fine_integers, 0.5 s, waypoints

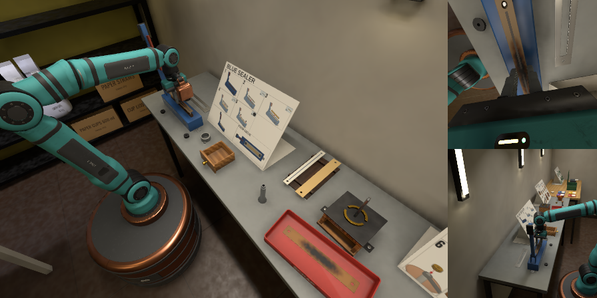R 474 -24 101, 0 -1 -100, 95 -31 0, 21. Base. Camera -87 -796 710, 50 46 -74, 60 -80 -9
47441,-2443,10103,25355,18446,-13,2067,0,0,0

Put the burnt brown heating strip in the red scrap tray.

47433,-2416,11806,25359,18456,-24,0,-21,3,0
